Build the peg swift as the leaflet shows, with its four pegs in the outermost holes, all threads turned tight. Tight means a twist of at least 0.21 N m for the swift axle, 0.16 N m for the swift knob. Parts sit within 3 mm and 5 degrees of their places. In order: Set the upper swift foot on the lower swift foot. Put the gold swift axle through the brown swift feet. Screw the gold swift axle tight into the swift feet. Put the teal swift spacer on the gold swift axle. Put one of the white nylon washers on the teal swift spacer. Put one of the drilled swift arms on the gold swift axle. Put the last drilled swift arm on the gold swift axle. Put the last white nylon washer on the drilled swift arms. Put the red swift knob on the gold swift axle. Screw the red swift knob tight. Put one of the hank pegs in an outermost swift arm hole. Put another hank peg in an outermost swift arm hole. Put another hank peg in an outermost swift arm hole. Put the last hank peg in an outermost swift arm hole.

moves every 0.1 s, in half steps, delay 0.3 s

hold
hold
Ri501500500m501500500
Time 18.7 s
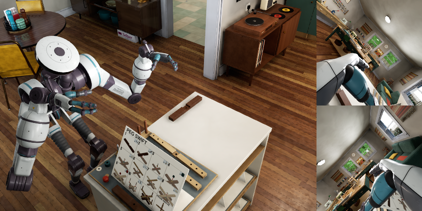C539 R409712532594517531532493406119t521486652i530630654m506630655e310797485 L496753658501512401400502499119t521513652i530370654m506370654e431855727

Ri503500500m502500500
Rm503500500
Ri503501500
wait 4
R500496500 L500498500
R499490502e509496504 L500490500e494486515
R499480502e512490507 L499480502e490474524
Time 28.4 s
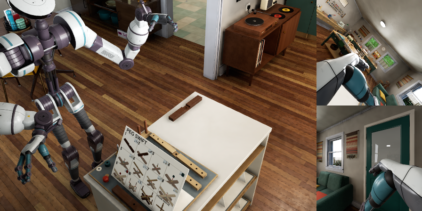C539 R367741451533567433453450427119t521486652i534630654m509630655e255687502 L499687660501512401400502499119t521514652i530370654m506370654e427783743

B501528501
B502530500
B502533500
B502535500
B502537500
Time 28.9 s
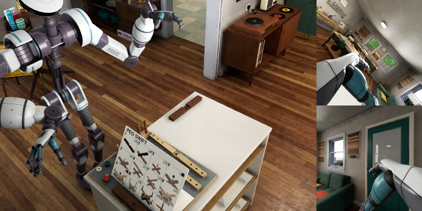C539 R376741460533567433453450427119t521486652i534630654m509630655e263687510 L507687669502512401400502499119t521514652i530370654m506370654e434783751

B502538500
B501539501
B501539501
B502539500
B502538500
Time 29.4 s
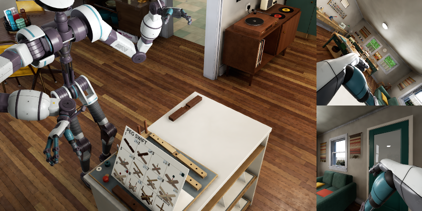C539 R391741475533567433453450427119t521486652i534630654m509630655e279687526 L523687684502512401400502499119t521513652i530370654m506370654e451783767

B502538501
B502537501
B502536500
B502534500
B501532500
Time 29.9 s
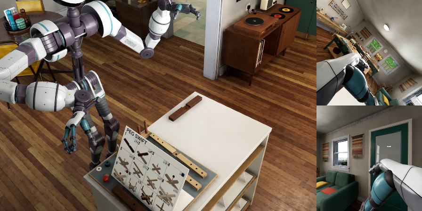C539 R407741490533567433453450427119t521486652i534630654m509630655e294687540 L537687699502512401400502498119t521514652i530370654m506370654e465783782

B501529500
B501527500
B501524501
B501521501
B501517500
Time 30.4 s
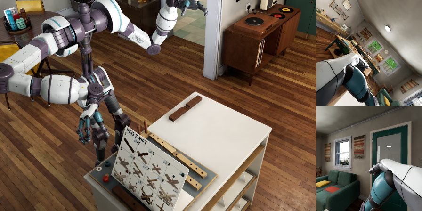C539 R418741501533567433453450427119t521486652i534630654m509630655e304687550 L549687711502512401400502499119t521513652i530370654m506370654e475783792

B501513500
B501510500
B500506500
hold
hold
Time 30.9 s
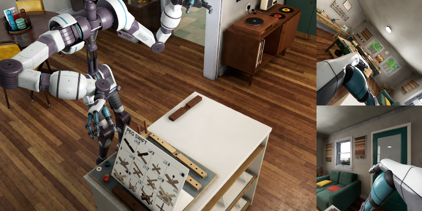C539 R426741509533567433453450427119t521486652i534630654m509630655e313687558 L557687719502512401400502498119t521513652i530370654m506370654e483783800

hold
hold
hold
hold
hold
